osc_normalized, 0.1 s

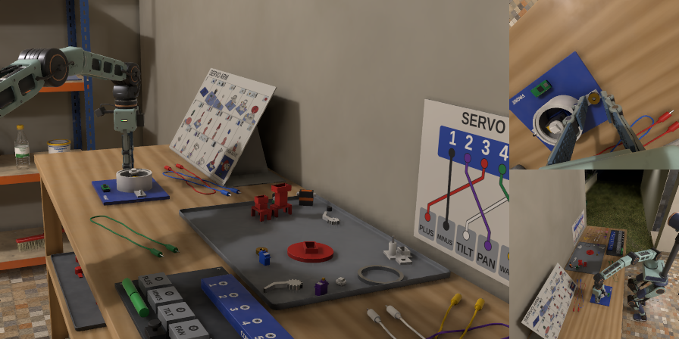R 518 487 47, 0 -1 -100, 35 94 -1, 33. Base. Camera 95 -1373 540, 39 88 -25, 91 -40 1

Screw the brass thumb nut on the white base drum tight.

[0.000, 0.000, 0.000, 0.004, -0.006, 0.341, 0.52, 0.000, 0.000, 0.000]
